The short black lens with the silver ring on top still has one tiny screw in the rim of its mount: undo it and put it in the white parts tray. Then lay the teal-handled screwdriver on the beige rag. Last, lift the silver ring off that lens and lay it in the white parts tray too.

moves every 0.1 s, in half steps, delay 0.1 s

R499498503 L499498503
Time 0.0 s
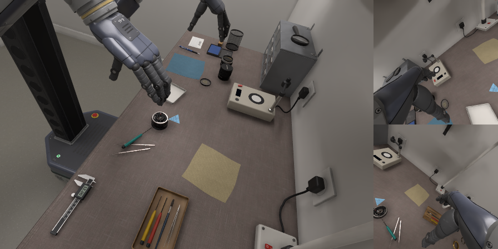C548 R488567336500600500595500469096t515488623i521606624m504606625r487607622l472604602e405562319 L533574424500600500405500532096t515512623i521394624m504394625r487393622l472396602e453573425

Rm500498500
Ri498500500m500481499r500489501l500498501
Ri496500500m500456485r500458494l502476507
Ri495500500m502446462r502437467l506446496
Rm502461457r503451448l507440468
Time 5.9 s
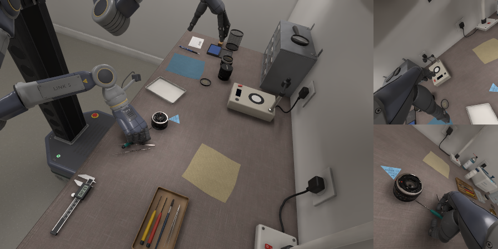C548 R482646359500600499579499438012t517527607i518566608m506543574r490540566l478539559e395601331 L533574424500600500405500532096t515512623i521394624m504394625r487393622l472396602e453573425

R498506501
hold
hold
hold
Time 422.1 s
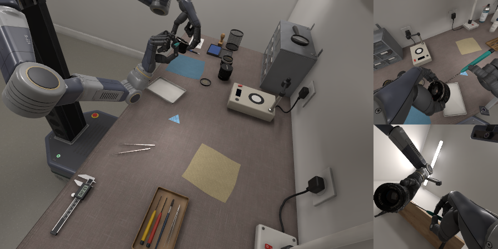C548 R510580409597480509478411540000t518535607i519554609m507545564r490543557l478542552e428579332 L513591435467591473408475531055t515487624i524417625m506416625r490457555l478458551e487588515

R498496501514524568500e445552492
R500494500515522563500e453576512
R500492500515522559500e482572531
R500494500514522557500e525542540
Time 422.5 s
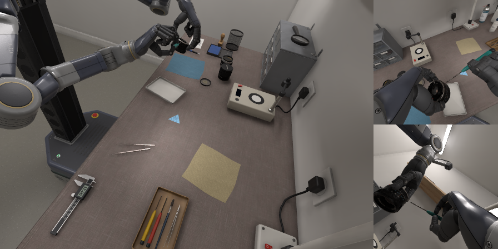C548 R510580408595529492530409529000t518535607i519554609m507545564r490543557l478542552e419593334 L513591435467591473408475531055t515487624i524417625m506416625r490457555l478458551e487587515

R501498502514522557500e555520545
R503500501515522563500
R503502501515524569500
R501500504513522564500
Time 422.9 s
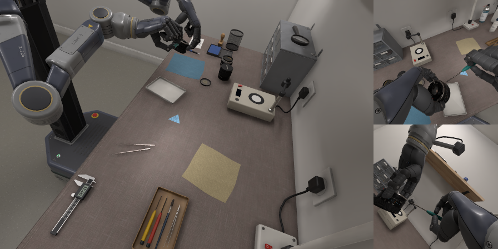C548 R510581408570569483571431511000t518535607i519554609m507545564r490543557l478542552e435591344 L513591435467591474408475531055t515487624i524417625m506416625r490457555l478458551e487587515

R500498504511518549500e567450538
R499498503507510529500
hold
R497500499501502502500
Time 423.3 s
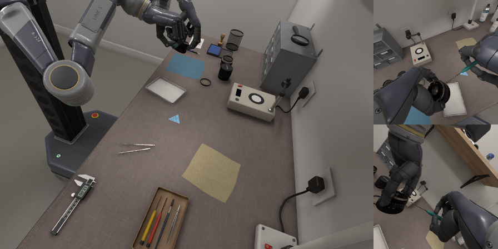C548 R509582409543588482590456499000t518535607i519554609m507545564r490543557l478542552e445584350 L513591435467591473408475531055t515487624i524417625m506416625r490457555l478458551e487587515

R496500501
R499500503
R499500503
hold
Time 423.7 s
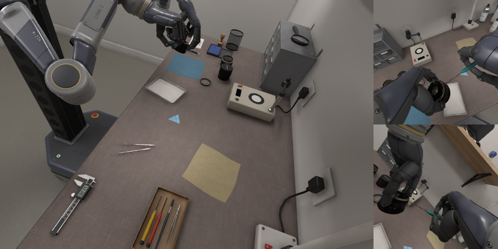C548 R509582409543589482590456499000t518535607i519554609m507545564r490543557l478542552e445584351 L513591435467591473408475531055t515487624i524417625m506416625r490457555l478458551e487587515

hold
hold
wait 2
Re501486491
Re503464480
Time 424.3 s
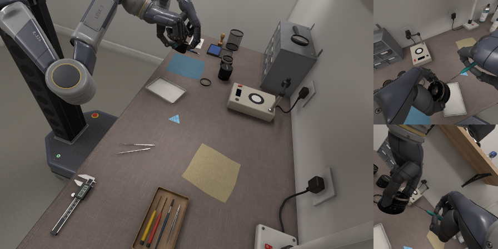C548 R509583409543589482590456499000t518535607i519554609m507545564r490543557l478542552e445583350 L513591435467591473408475531055t515487624i524417625m506416625r490457555l478458551e487587515

Re502448473
Re500442474
Re499440477
hold
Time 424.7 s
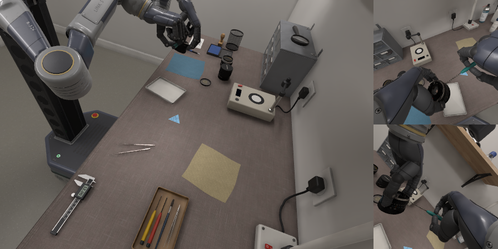C548 R509583409543589482590456499000t518535607i519554609m507545564r490543557l478542552e446571345 L513591435467591473408475531055t515487624i524417625m506416625r490457555l478458551e487588515

hold
hold
hold
R497500503
R498500505e502492499
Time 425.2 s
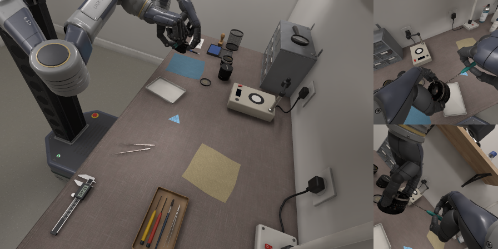C548 R509583409543589482590456499000t518535607i519554609m507545564r490543557l478542552e446570344 L513591435467591473408475531055t515487624i524417625m506416625r490457555l478458551e487588515

Re501496502
R499500503
hold
hold
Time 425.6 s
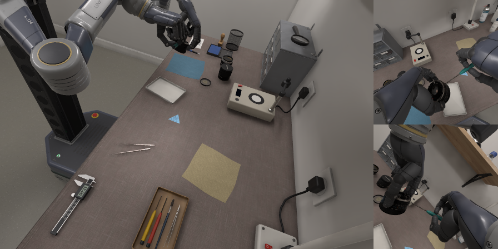C548 R510583410543589482590456499000t518535607i519554609m507545564r490543557l478542552e446569345 L513591435467591473408475531055t515487624i524417625m506416625r490457555l478458551e487587515

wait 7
R496498501
hold
hold
R498500501
hold
hold
R498498501
hold
hold
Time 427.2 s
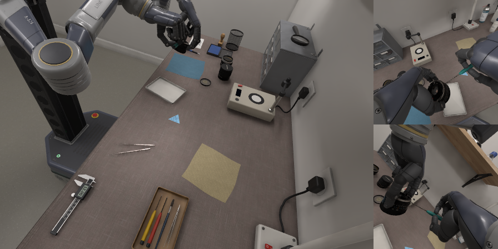C548 R510583410543589482590456499000t518535607i519554609m507545564r490543557l478542552e446569345 L513591435467591473408475531055t515487624i524417625m506416625r490457555l478458551e487587515

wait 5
R497498497
R496498495
hold
R497498497
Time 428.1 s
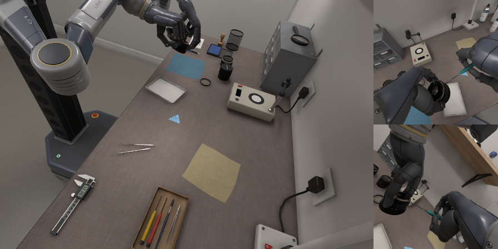C548 R510583410543589482590456499000t518535607i519554609m507545564r490543557l478542552e446569345 L513591435467591473408475531055t515487624i524417625m506416625r490457555l478458551e487587515

hold
R498500501
hold
R497500503
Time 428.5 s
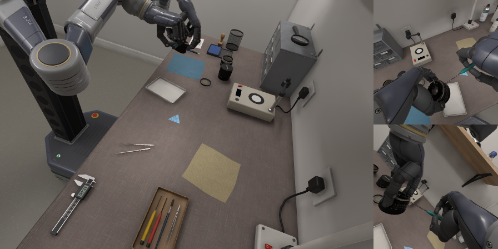C548 R510583409543589482590456499000t518535607i519554609m507545564r490543557l478542552e446569345 L513591435467591473408475531055t515487624i524417625m506416625r490457555l478458551e487587515

hold
R498498501
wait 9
R496500501
hold
hold
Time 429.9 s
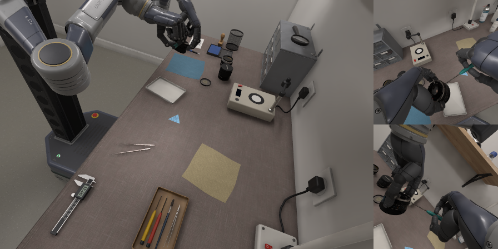C548 R510583410543589482590456499000t518535607i519554609m507545564r490543557l478542552e446569345 L513591435467591473408475531055t515487624i524417625m506416625r490457555l478458551e487587515

R498498501
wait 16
R497500499496494484500
R496500500493490471500e477510475
R494500500492488464500
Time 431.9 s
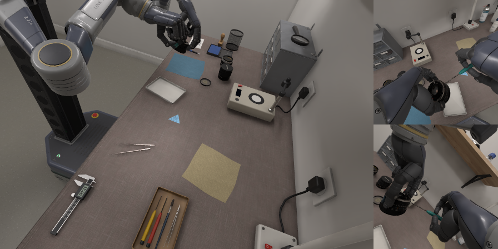C548 R510583410550585482586449502000t518535607i519554609m507545564r490543557l478542552e444571343 L513591435467591473408475531055t515487624i524417625m506416625r490457555l478458551e487587515

R494500500492486464500
R494500500492486464500
R496500500492488464500e467520477
R496500500493488466500
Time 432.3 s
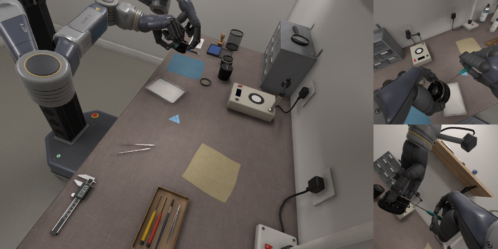C548 R510582410573567483569429513000t518535607i519554609m507545564r490543557l478542552e437575337 L513591435467591473408475531055t515487624i524417625m506416625r490457555l478458551e487587515

R496500500491486467500
R496500500492486464500e467516481
R497500499492488464500
R496500500492488464500
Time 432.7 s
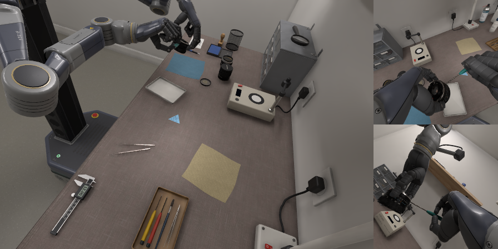C548 R510582410589545488546415524000t518535607i519554609m507545564r490543557l478542552e430579333 L513591435467591473408475531055t515487624i524417625m506416625r490457555l478458551e487588515

R496500500492486464500
R496500501492486464500e484506493
R497500499492488464500
R498500501492488464500
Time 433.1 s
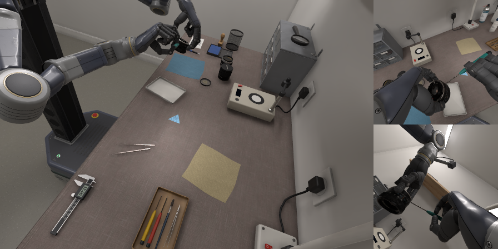C548 R510582410598519496520407532000t518535607i519554609m507545564r490543557l478542552e426581332 L513591434467591473408475531055t515487624i524417625m506416625r490457555l478458551e487587515

R498500501490486465500
R496500501490486465500
R496498500492488464500
R496500501492486464500
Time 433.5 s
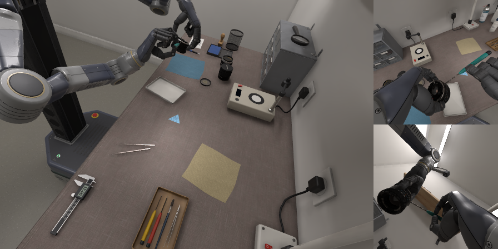C548 R510581411600493505491408539000t518535607i519554609m507545564r490543557l478542552e427581333 L513591435467591473408475531055t515487624i524417625m506416625r490457555l478458551e487587515

R498500501492486464500e530492516
R498500501492486464500
R498500501492488464500
R497500499493488466500
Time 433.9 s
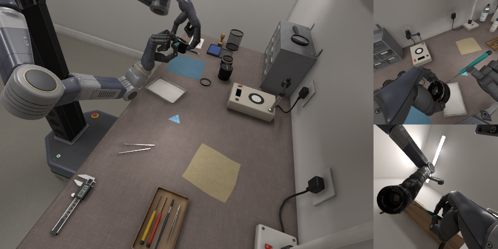C548 R510580411593467516463417541000t518535607i519554609m507545564r490543557l478542552e434581337 L513591435467591473408475531055t515487624i524417625m506416625r490457555l478458551e487588515

R497500499492488469500
R498500501494492481500
hold
R497498499
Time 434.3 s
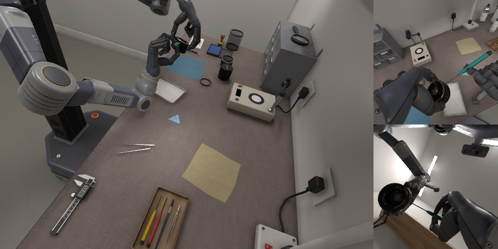C548 R509580411584451525445427541000t518535607i519554609m507545564r490543557l478542552e437581340 L513591435467591473408475531055t515487624i524417625m506416625r490457555l478458551e487588515

hold
hold
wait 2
R497498499
R497496497
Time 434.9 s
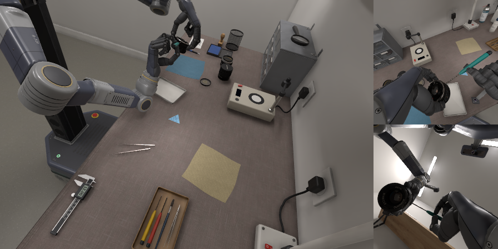C548 R509580411584452524446427541000t518535607i519554609m507545564r490543557l478542552e437581340 L513591435467591473408475531055t515487624i524417625m506416625r490457555l478458551e487588515

R496496495
hold
R497496497501502502500
R497496497504508516500
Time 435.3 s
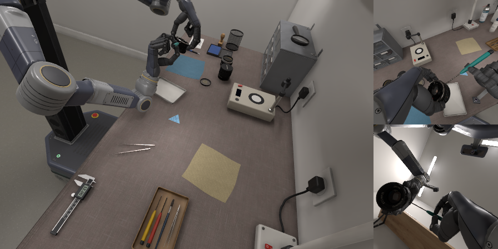C548 R509580410584452524446427541000t518535607i519554609m507545564r490543557l478542552e436581339 L513591435467591473408475531055t515487624i524417625m506416625r490457555l478458551e487588515

R497494497510514535500
R497492497513522555500
R497492497516526567500e449498464
R496494500515524569500e445520477
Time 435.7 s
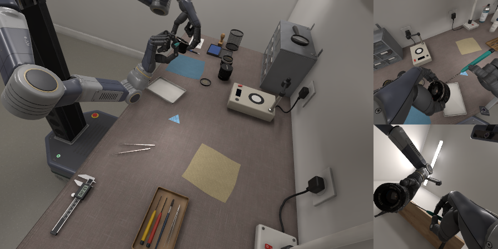C548 R510580409598480509478411540000t518535607i519554609m507545564r490543557l478542552e427580332 L513591435467591473408475531055t515487624i524417625m506416625r490457555l478458551e487588515

R496496501515524565500e441558493
R498494501516524561500e455578516
R500492500514520557500e483570533
R500494500512520556500e521542537
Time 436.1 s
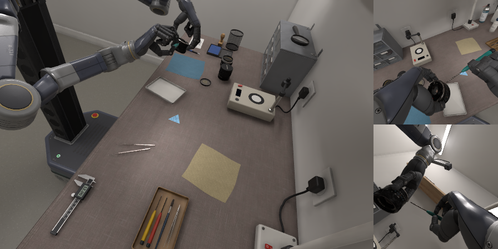C548 R510580408596528492529409529000t518535607i519554609m507545564r490543557l478542552e418594334 L513591434467591473408475531055t515487624i524417625m506416625r490457555l478458551e487587515

R501498502512520556500e552520544
R503502501514522561500
R504502500515524569500
R501500504513522564500
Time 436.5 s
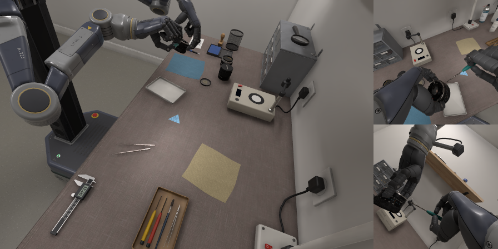C548 R510581408572568483570429512000t518535607i519554609m507545564r490543557l478542552e434593344 L513591435467591474408475531055t515487624i524417625m506416625r490457555l478458551e487587515

R500500504512518551500e571452543
R498500501507514534500e544460523
R496498501503506514500
hold
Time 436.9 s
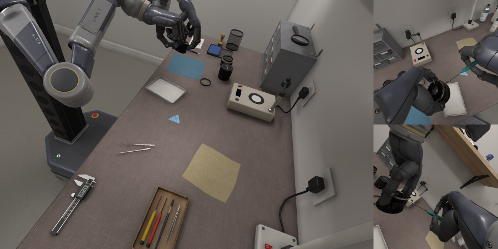C548 R509582408543588482590456499000t518535607i519554609m507545564r490543557l478542552e445585351 L513591435467591473408475531055t515487624i524417625m506416625r490457555l478458551e487587515

R498500501500500500500
R499500503
hold
hold
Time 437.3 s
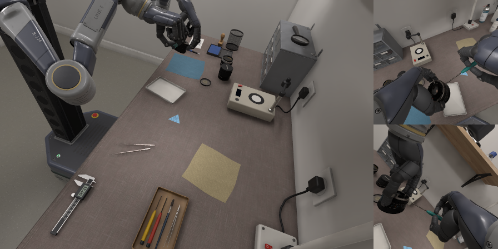C548 R509582409543589482590456499000t518535607i519554609m507545564r490543557l478542552e445585351 L513591435467591473408475531055t515487624i524417625m506416625r490457555l478458551e487587515

hold
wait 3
Re500492494
Re501472482
Re503452475
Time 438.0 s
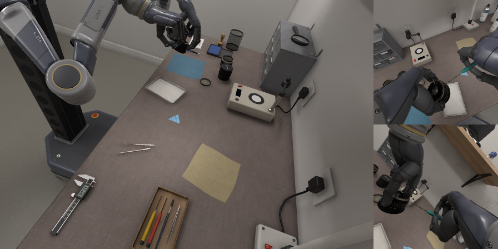C548 R509583409543588482590456499000t518535607i519554609m507545564r490543557l478542552e445582349 L513591435467591473408475531055t515487624i524417625m506416625r490457555l478458551e487588515

Re501446476
Re499442477
Re500454483
hold
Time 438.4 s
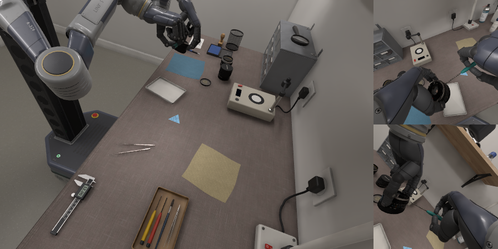C548 R509582409543588482590456499000t518535607i519554609m507545564r490543557l478542552e446571345 L513591435467591473408475531055t515487624i524417625m506416625r490457555l478458551e487588515

hold
hold
hold
R498500501
R497500503
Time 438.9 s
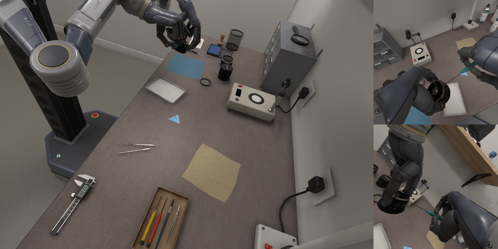C548 R509583409543589482590456499000t518535607i519554609m507545564r490543557l478542552e446570344 L513591435467591473408475531055t515487624i524417625m506416625r490457555l478458551e487588515

R497500503
R499500503
R499500503
hold
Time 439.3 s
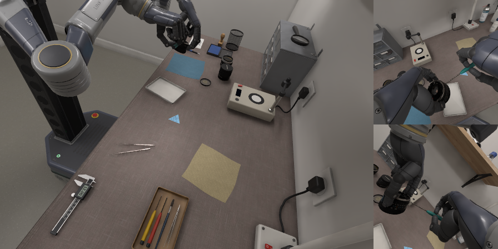C548 R510583410543589482590456499000t518535607i519554609m507545564r490543557l478542552e446570345 L513591435467591473408475531055t515487624i524417625m506416625r490457555l478458551e487588515

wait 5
Lt503458487m501521494
hold
hold
R497498497
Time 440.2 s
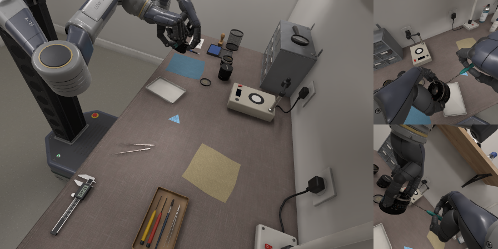C548 R510583410543589482590456499000t518535607i519554609m507545564r490543557l478542552e446570345 L513591435467591473408475531055t515487624i524417625m506416625r490457555l478458551e487588515

R499498492
R508502477
R524510462500498500500
R542528460503496501500e467518470
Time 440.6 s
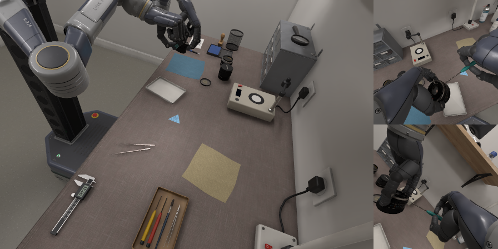C548 R511583406543588482590456499000t518535607i519554609m507545564r490543557l478542552e443572342 L513591435467591473408475531055t515487624i524417625m506416625r490457555l478458551e487588515

R555544465503494501500e473520481
R561550475503494501500e485526495
R561554486e499526507
R555548497e509520516
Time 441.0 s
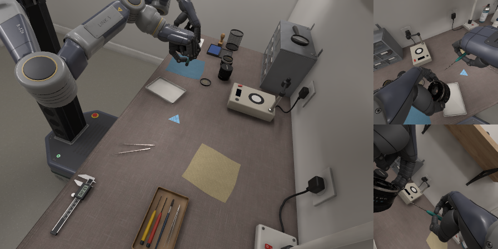C548 R524593399542589485591458502000t518535607i519554609m507545564r490543557l478542552e439577340 L513591434467591474408475531055t515487624i524417625m506416625r490457555l478458551e487588515

R545540504e512516519
R533530506e511512517
R524522506
R517516504
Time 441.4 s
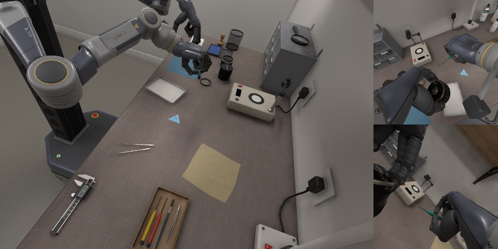C548 R534602400542589485591458502000t518535607i519554609m507545564r490543557l478542552e442579344 L513591435467591473408475531055t515487624i524417625m506416625r490457555l478458551e487587515

R512512504
hold
R500500500
hold
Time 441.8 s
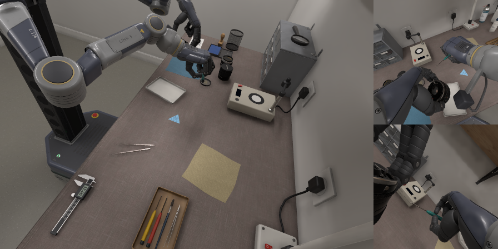C548 R536604401542589485590457502000t518535607i519554609m507545564r490543557l478542552e443580345 L513591435467591473408475531055t515486624i524417625m506416625r490457555l478458551e487587515

hold
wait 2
Lt505458487
hold
hold
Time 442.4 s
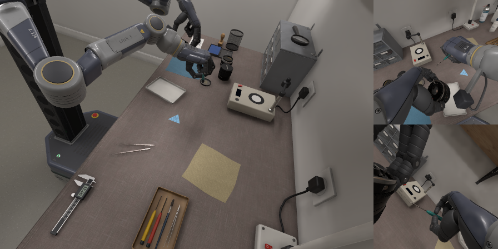C548 R536604401542589485590457502000t518535607i519554609m507545564r490543557l478542552e442580345 L513591435467591473408475531055t516487624i524417625m506416625r490457555l478458551e487587515

R480482497499502498500
R460466497497504499500
R443452497497506499500e493482483
R434444501497506499500e495474483
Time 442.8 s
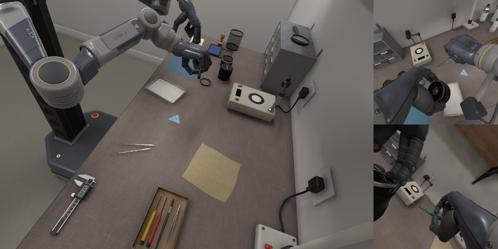C548 R529598400543589483590457500000t518535607i519554609m507545564r490543557l478542552e441578342 L513591435467591473408475531055t516487624i524417625m506416625r490457555l478458551e487588515

R431442506
R435446515
R444456520
R456464524
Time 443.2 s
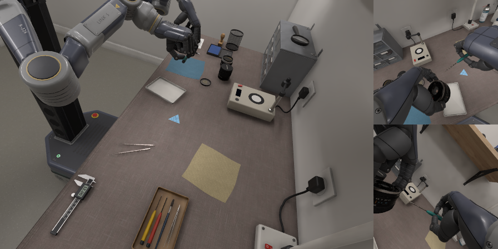C548 R515587402543588482590456499000t518535607i519554609m507545564r490543557l478542552e441574341 L513591435467591473408475531055t516487624i524417625m506416625r490457555l478458551e487588515

R467474524e515484511
R475484523e515484511
R481490518
R487494516
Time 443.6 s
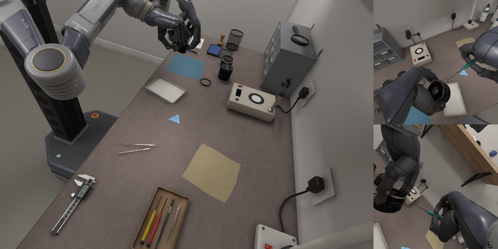C548 R510583407543589482590456499000t518535607i519554609m507545564r490543557l478542552e444571343 L513591435467591473408475531055t516487624i524417625m506416625r490457555l478458551e487588515

R494496511
R497500508
R499500507
R500500504
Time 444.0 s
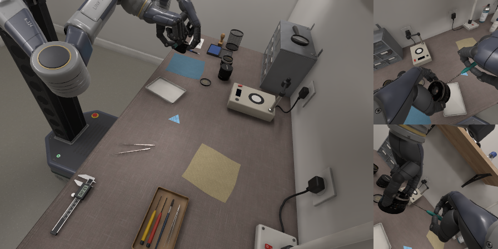C548 R509583409543589482590456499000t518535607i519554609m507545564r490543557l478542552e446571345 L513591435467591473408475531055t516487624i524417625m506416625r490457555l478458551e487588515

R500500504
hold
R496500501
hold
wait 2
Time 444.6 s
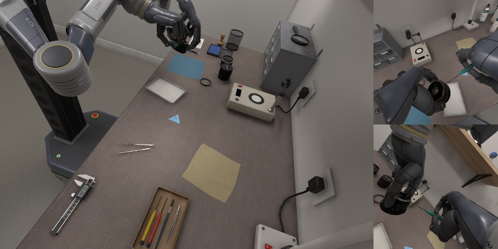C548 R509583410543589482590456499000t518535607i519554609m507545564r490543557l478542552e446571346 L513591435467591473408475531055t516487624i524417625m506416625r490457555l478458551e487588515

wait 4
R497498499
R499498498 Lt503458487m500521495
R499498496
hold
R498500501
R499500503
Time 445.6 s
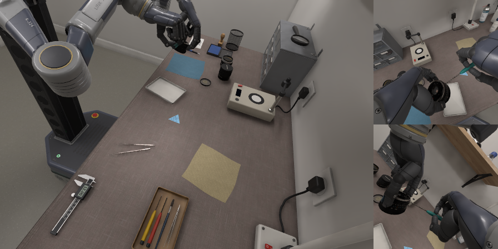C548 R510583409543589482590456499000t518535607i519554609m507545564r490543557l478542552e446571345 L513591435467591473408475531055t516487624i524417625m506416625r490457555l478458551e487588515

hold
R496498501
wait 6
R498500501
hold
hold
hold
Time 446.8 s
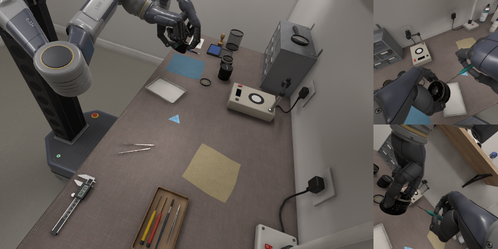C548 R510583410543589482590456499000t518535607i519554609m507545564r490543557l478542552e446571346 L513591435467591473408475531055t516487624i524417625m506416625r490457555l478458551e487588515

hold
hold
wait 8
Lt502458487
hold
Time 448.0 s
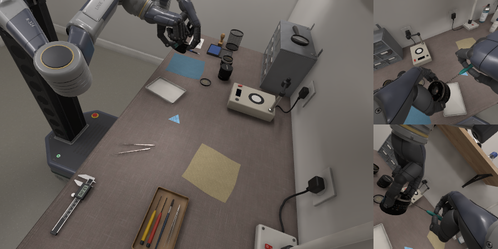C548 R510583410543589482590456499000t518535607i519554609m507545564r490543557l478542552e446571346 L513591435467591473408475531055t515487624i524417625m506416625r490457555l478458551e487588515

hold
R498498501
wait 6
R498500501
hold
hold
